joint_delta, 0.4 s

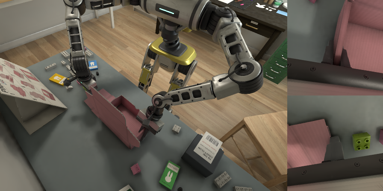R joints 89 34 -121 85 92 -58 59, 476 -196 14, 1 1 -100, -14 -99 -1, 0. L joints 88 38 -125 100 43 -45 84, 514 172 22, 51 -7 -86, -13 -99 0, 9. Torso joints 414. Base. Camera 764 325 699, -52 -33 -79, -58 81 5

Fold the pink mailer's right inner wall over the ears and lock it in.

R495612542562559604404500 L483501502497462503522497 B500500500
